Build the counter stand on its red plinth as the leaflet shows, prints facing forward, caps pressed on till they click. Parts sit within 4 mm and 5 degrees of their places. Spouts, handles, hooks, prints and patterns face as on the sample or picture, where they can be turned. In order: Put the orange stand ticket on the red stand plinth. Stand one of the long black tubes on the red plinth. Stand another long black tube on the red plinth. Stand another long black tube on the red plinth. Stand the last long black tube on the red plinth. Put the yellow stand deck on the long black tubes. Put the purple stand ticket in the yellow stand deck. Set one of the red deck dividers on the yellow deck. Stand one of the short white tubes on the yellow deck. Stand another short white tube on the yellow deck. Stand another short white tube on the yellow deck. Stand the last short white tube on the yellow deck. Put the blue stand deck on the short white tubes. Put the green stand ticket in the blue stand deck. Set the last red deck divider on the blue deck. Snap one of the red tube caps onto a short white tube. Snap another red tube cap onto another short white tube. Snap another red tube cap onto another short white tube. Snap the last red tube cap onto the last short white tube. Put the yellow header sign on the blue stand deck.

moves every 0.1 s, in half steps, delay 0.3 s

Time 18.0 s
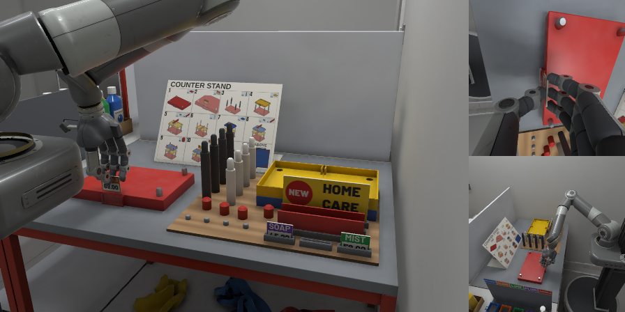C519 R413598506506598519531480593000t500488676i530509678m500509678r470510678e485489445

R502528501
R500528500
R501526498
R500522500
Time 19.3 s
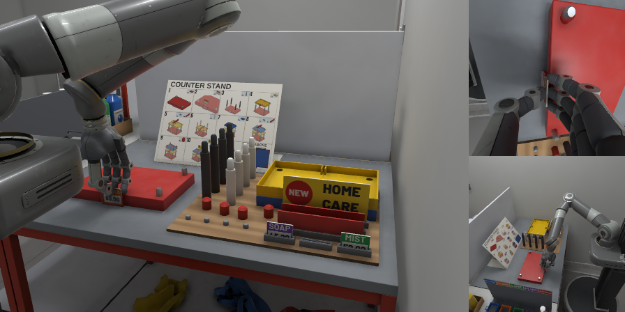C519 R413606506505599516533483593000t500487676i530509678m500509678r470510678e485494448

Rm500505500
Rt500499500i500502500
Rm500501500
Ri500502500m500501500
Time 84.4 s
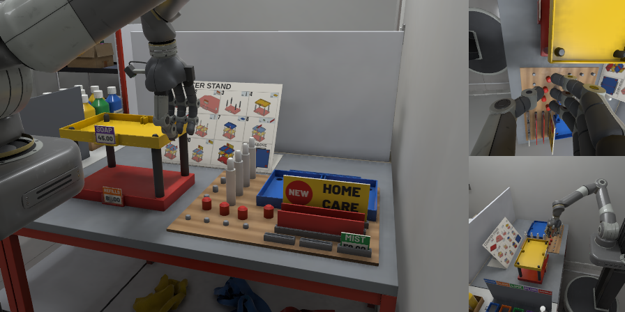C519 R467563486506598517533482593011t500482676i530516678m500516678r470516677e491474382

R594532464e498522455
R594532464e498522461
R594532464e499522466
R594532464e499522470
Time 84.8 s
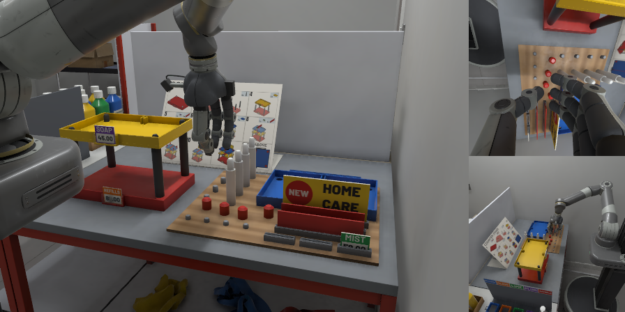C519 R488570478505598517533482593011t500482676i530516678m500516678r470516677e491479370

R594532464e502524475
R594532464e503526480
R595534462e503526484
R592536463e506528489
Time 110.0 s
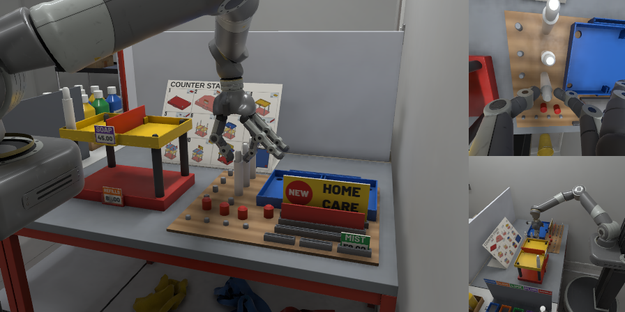C519 R498588517507600498594492468025t500475676i530623658m500523678r470622659e491483427

hold
Rt500504500m500495500
Rt500504500m500496500
Rt500504500m500496500
Rt500501500m500499500
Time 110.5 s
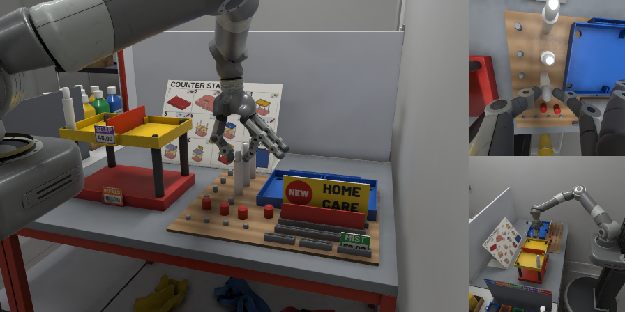C519 R499588517507600498594492468019t500478676i530623658m500520678r470624658e491483426

Rt500504498i500500499m500492497r500498502
Rt500509496i500497503m500484493r500493506
R500498500t500513494i500493505m500478490r500493506e503504497
R500482500t500513495i500492506m500480491r500492506e501496496
R500464500i500492506r500492506e495484496
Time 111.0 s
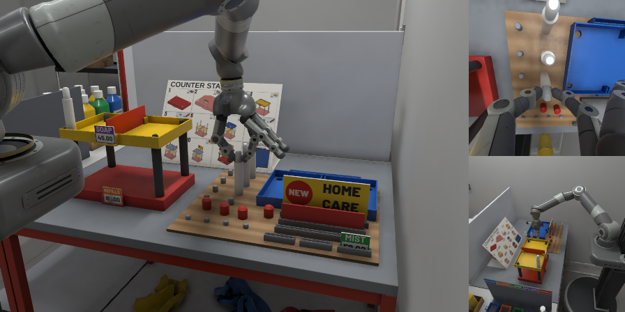C519 R499588517507600498594492468013t500480675i530621660m500517678r470624658e491483426

R494446504i500492505r500492506e489472496
R485432508i500492505r500492505e484464499
R470420513i500492505r500492505e478458503
R456416519i500492505r500492505e473456510
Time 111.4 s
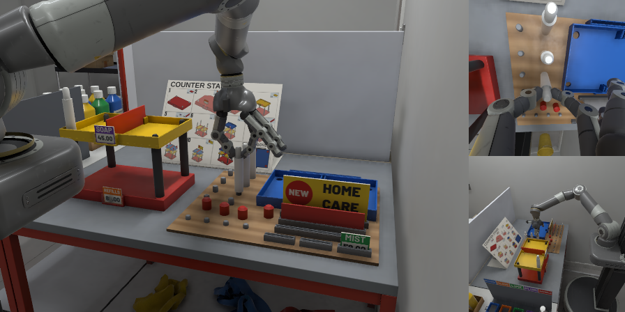C519 R498583517507600498594492468012t500481675i530612667m500516677r470614666e491480425

R448414523i500493504r500492505e470456515
R445416526i500496502r500493504e468460519
R444418528e468462521
R442420527i500498501e465464524
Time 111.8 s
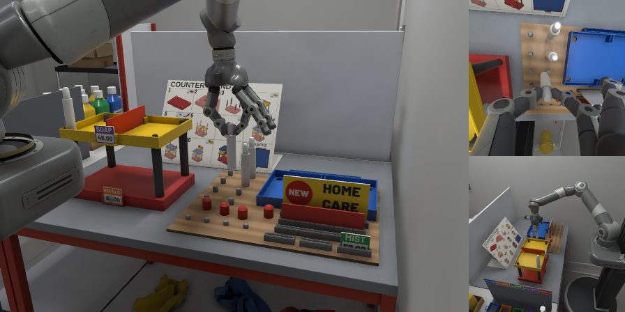C519 R491565521508600498594492468012t500481675i530602673m500516677r470604672e485470427

R438424528e462466525
R433428530e461470527
R426438532e461476534
R421448535e462482538
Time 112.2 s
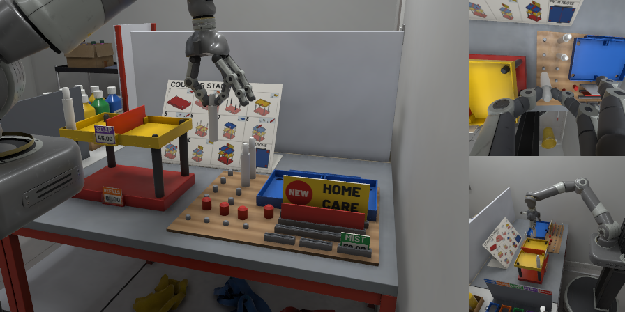C519 R478547527508600498594492468012t500481675i530599675m500516677r470599675e477462431

R414460537e463488542
R410468537e462492544
R408474537e460496546
R408478537e457498547
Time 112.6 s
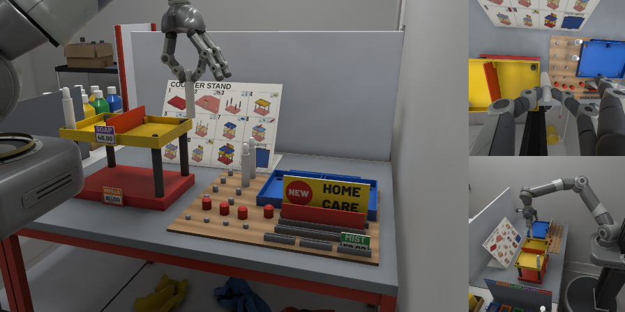C519 R461534534508600498594492468012t500481675i530598675m500516677r470598675e468457439

R407482539e456502549
R407486539e454506550
R405492538e451510551
R405498538e449514552
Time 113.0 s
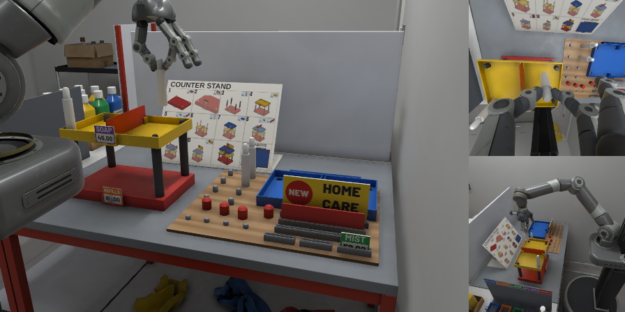C519 R440528542508600498594492468012t500481675i530598675m500516677r470598675e459457450

R405506538e449518552
R405514538
R410522537501502503500
R417532534
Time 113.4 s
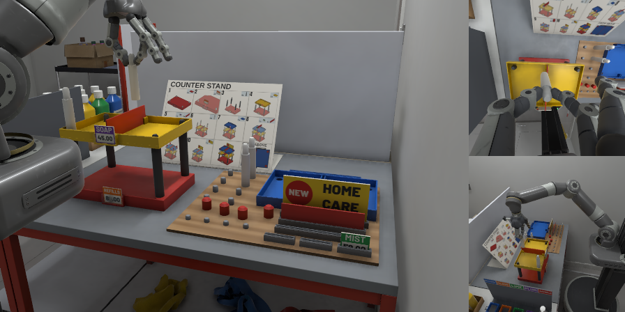C519 R419527551508600497594492468012t500481675i530598675m500516677r470598675e447460462

R444536522
R473536510e496524520
R494522504
hold
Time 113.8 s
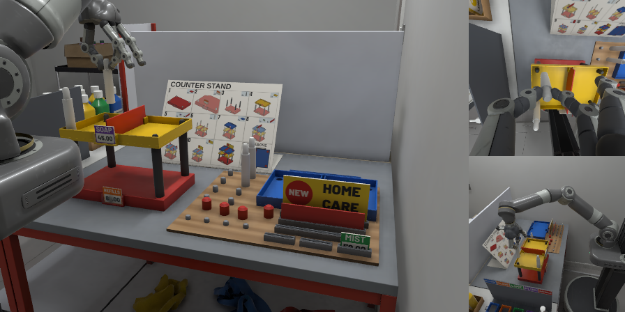C519 R400533559507600497594493467012t500481675i530598675m500516677r470598675e436466472

hold
R499498497
hold
hold
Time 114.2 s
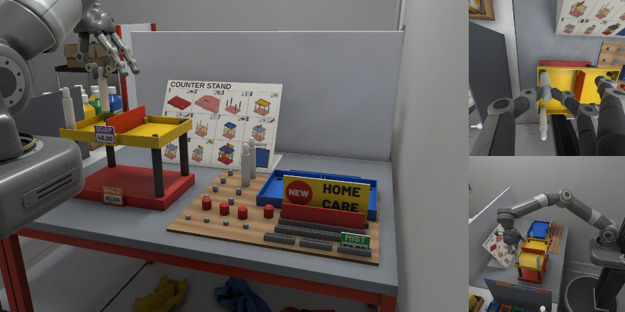C519 R398537560507600498594493467012t500481675i530598675m500516677r470598675e437468473

R501514498501498498500
R499528497
R498536499
R500536500
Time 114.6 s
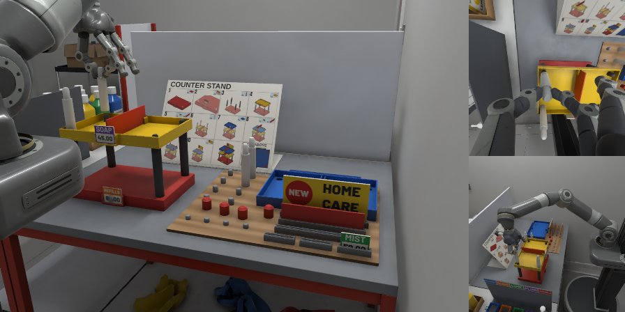C519 R398537560507600498594493467012t500481675i530598675m500516677r470598675e437468473

R501534498
R502536501498500499500
R502536501
R500534500
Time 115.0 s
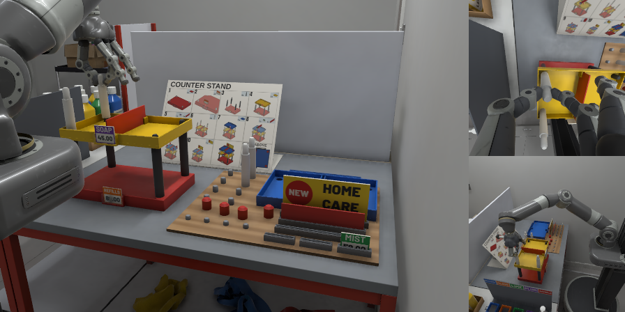C519 R398543559507600498594492468011t500481675i530598675m500516677r470598675e439470474

R501534498
hold
hold
R503518499t500505498m500489497r500499500e509512503
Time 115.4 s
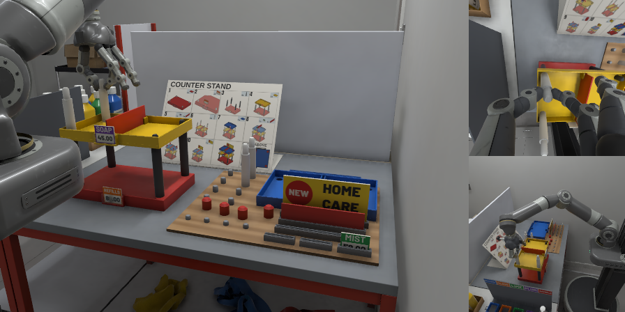C519 R398546560508600499594492468011t500483674i530598675m500517676r470598675e438471474

R503506499t500499500m500499500r500499500
R502504501t500499500m500501500r500501500
R501504498t500498500m500502500r500501500
hold
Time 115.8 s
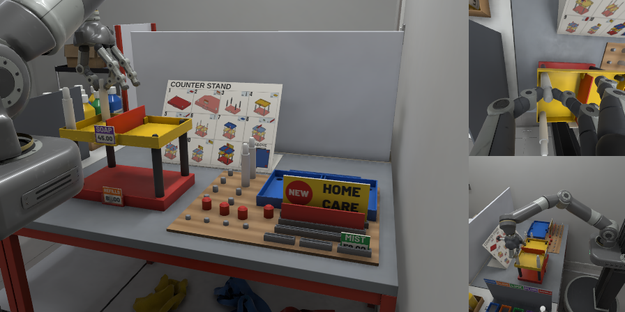C519 R398546560508600498594492468012t500482674i530598675m500517676r470597675e439471474

hold
R500502500
R500498500
R500480500
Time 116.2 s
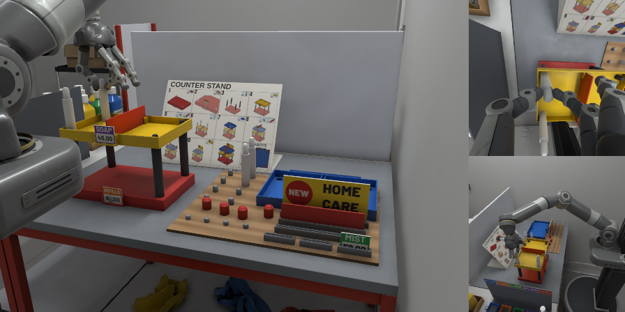C519 R398546559508600498594492468016t500480674i530598675m500520676r470599675e439471474

R504456499
R519438494
R540434488m500499500
R569462483t500498501i500510494m500501501r500510494e535480470
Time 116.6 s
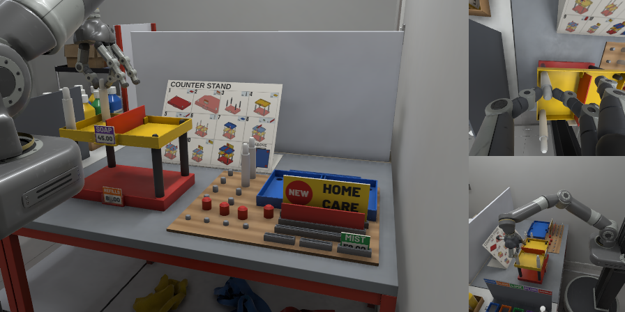C519 R398541559508600497594492468017t500480674i530598675m500520676r470599675e438469473

R587496478t500496501i500516490m500502501r500515491e556492466
R596520477i500516490m500503501r500516490e561498463
R594528477t500496501i500516489m500503501r500514490e558502465
R590534475i500512491r500510492e556506466
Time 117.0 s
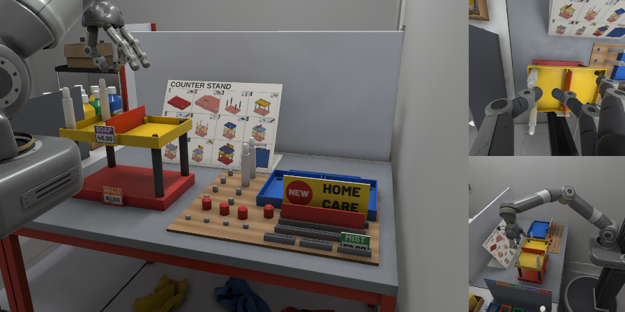C519 R412533556508600498594492468019t500478674i530606671m500520677r470607671e445464466

R590536477t500498501r500508493e553508467
R592538478i500504496e551510466
R590538477r500503497e547510467
R590538477i500502498e544512468
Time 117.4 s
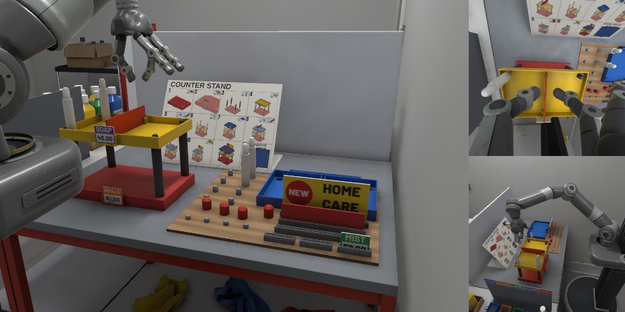C519 R432540551507600498594492468025t500475675i530623659m500523678r470621660e458465458

R590538477i500505496e542514470
R590538477e540516469
R590536477i500502498e537518470
R592538478e537520472
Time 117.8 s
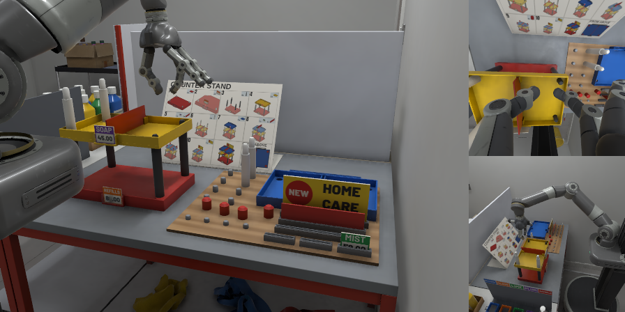C519 R453549545507600498594492468025t500474676i530623659m500523678r470624657e468467451

R592538476
R590538477
R588538477
R590540477e530528478
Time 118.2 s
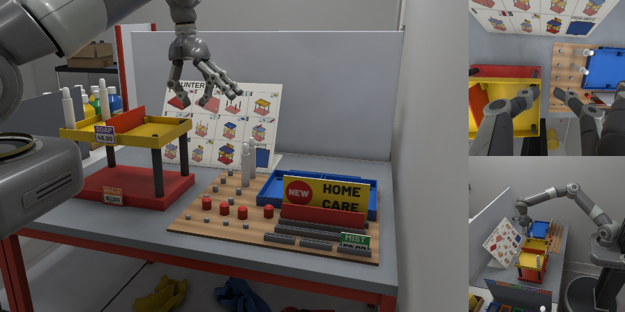C519 R473557540507600497594492468025t500474676i530625657m500523678r470624657e476472445

R587544478e532536479
R583550479
R571554482
R546550488
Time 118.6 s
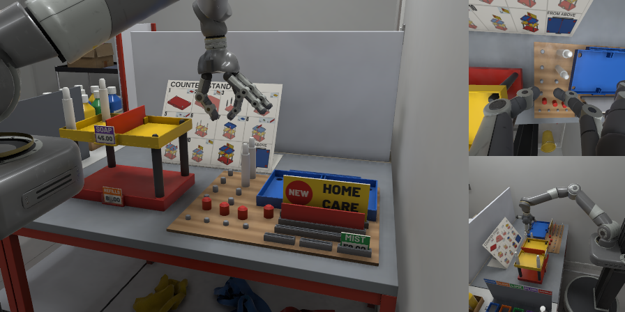C519 R490565536507600497594492468025t500474676i530625657m500523678r470624657e481476441

R521542494
R506522500
hold
hold
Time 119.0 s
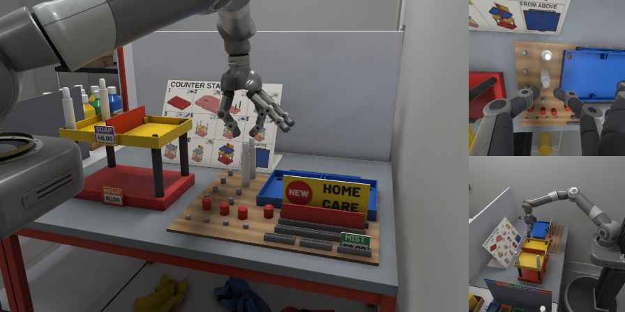C519 R504578532507600497594492468025t500474676i530625657m500523678r470624657e486484439

R498500499500498500500
hold
hold
hold
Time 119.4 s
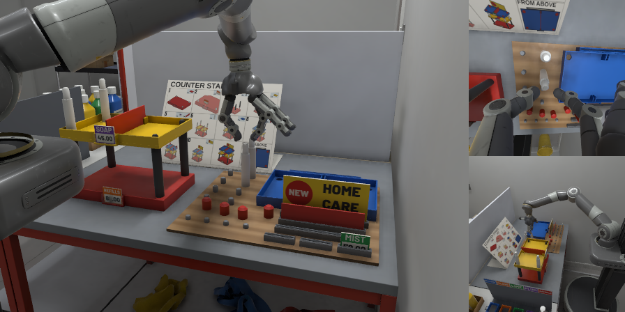C519 R504578532508600497594492468025t500474676i530625657m500523678r470624657e486484439

R500520500
R498540499502502501500e511526499
R498548499e513530500
R500542500e508524503
R500524500
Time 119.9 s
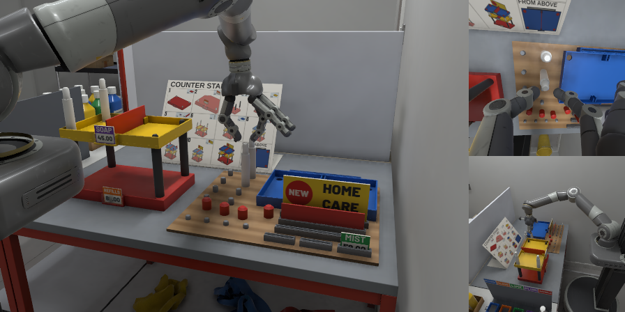C519 R504581532507600497595492469025t500474676i530625657m500523678r470624657e487487440

hold
hold
hold
hold
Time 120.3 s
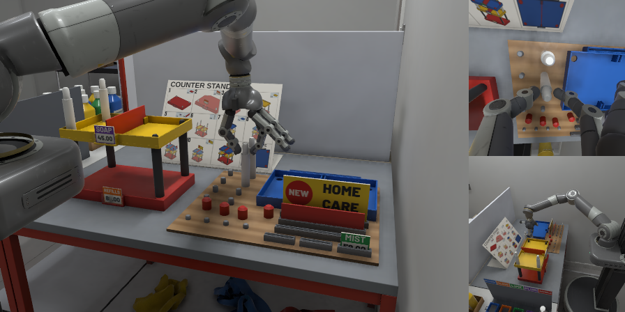C519 R504589532507600498594493468025t500474676i530625657m500523678r470624657e488490440

Rt500504500m500496500
R498500499
Rt500504500m500495500
Rt500504500m500495500
Rt500504500m500495500
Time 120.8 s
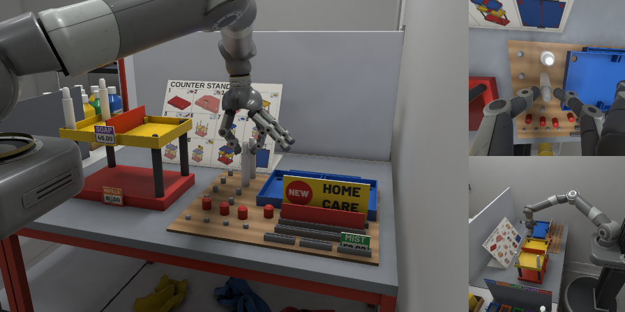C519 R504588532507600498594493468022t500476676i530625657m500521678r470624657e488490440

Rt500501500m500499500
Rt500504498i500498502m500493497r500498502
Rt500509496i500493506m500485493r500494505
Rt500514494i500493506m500479490r500493506
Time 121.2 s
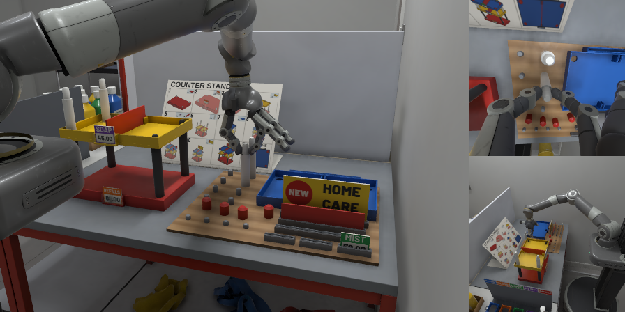C519 R504588532507600498594493468015t500479676i530625657m500517678r470624657e488490440

Rt500513495i500492506m500480491r500492506
R500490500i500492506r500492506
R500474500i500492506r500492506
R496456499i500492505r500492505
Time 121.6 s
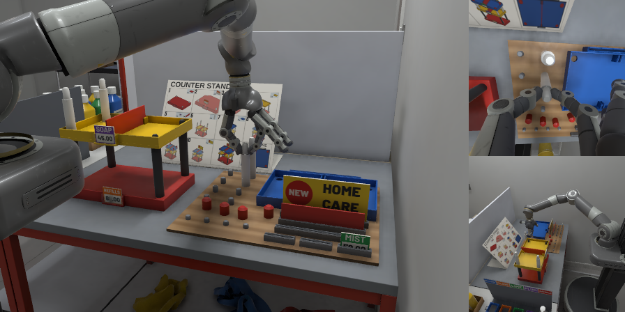C519 R504588532507600498594493468012t500481675i530618663m500516677r470617663e488490440

R491444495i500492505r500492505
R477436486i500492505r500492505e494460481
R458428475i500492505r500492505e494452468
R446426467i500493504r500492504e489442463
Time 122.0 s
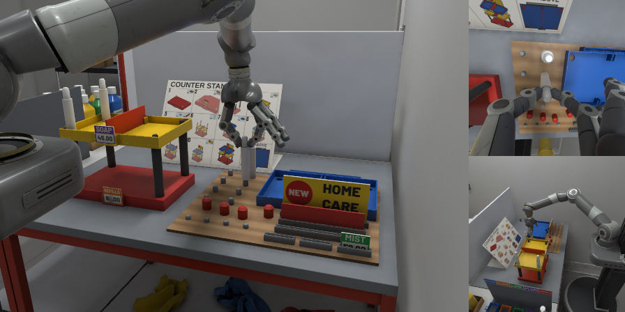C519 R503580532507600498594493468012t500481675i530607670m500516677r470607670e487485438

R438428465e487442464
R434434463r500496502
R435436461r500497501
R435436461
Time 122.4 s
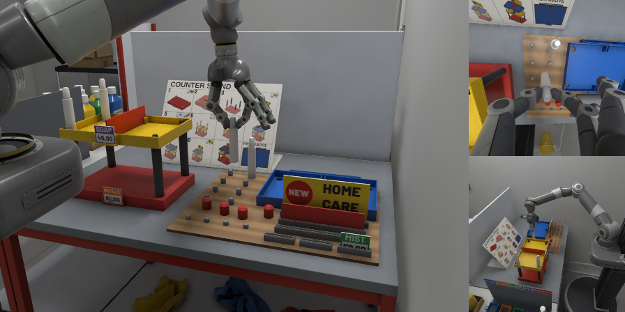C519 R492564525508600499594492468012t500481675i530599675m500516677r470598675e485472430

R433436461e478454465
R430436462e478458465
R430438462e475456466
R429440461e472458470
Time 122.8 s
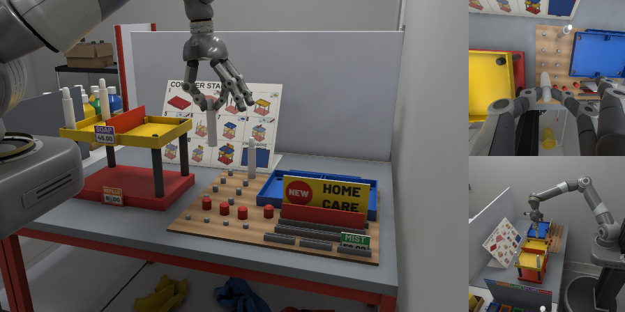C519 R477550517508600499594492468012t500481675i530599675m500516677r470595676e480460421

R426444463e472462472
R422456463e475468475
R415470463e477474480
R430492470
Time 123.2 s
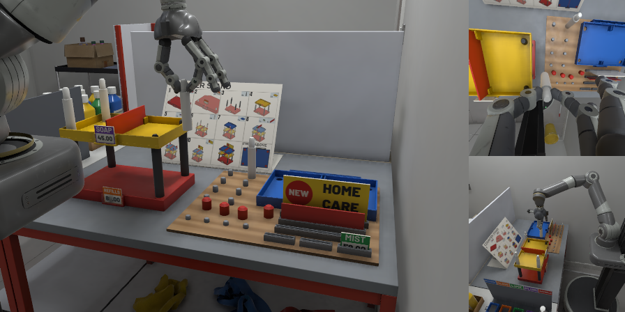C519 R461536508508600499594492468012t500481675i530599675m500516677r470595676e474451414

R459516484
R483522494
hold
R498502499
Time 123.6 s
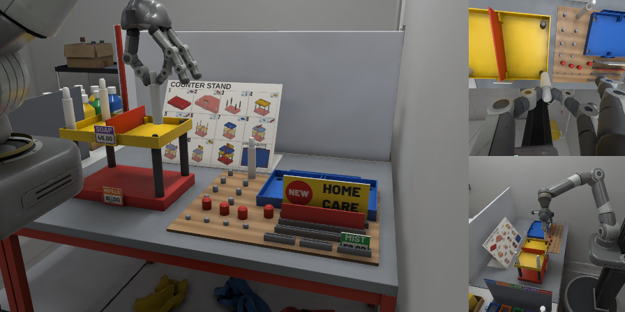C519 R447534502508600499594492468012t500481675i530599675m500516677r470595676e470447411

hold
hold
hold
R501514503499502502500
